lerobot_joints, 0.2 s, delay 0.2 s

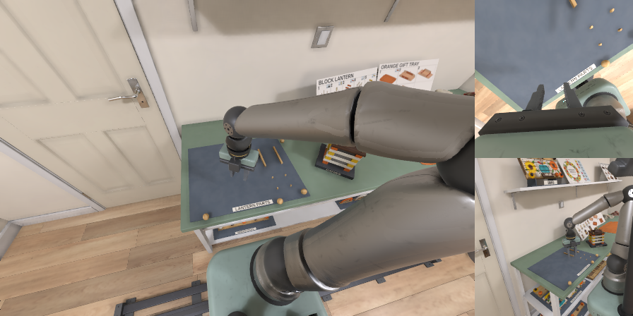R joints 107 21 130 133 -19 62 67, 319 57 130, 0 -1 -100, -55 -84 1, 39. Torso joints 380. Base. Camera 8 133 588, 64 -15 -75, -22 -98 0
{"j1.pos": 106.8, "j2.pos": 20.9, "j3.pos": 129.6, "j4.pos": 133.4, "j5.pos": -18.5, "j6.pos": 62.0, "j7.pos": 67.1, "grip.pos": 35, "t1.pos": 379.8, "forward.pos": 0.0, "left.pos": 0.0, "turn_left.pos": 0.0}

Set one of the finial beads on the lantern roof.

{"j1.pos": 85.4, "j2.pos": 19.3, "j3.pos": 130.5, "j4.pos": 137.4, "j5.pos": -17.7, "j6.pos": 56.6, "j7.pos": 87.8, "grip.pos": 35, "t1.pos": 379.5, "forward.pos": 0.0, "left.pos": 0.1, "turn_left.pos": 0.0}
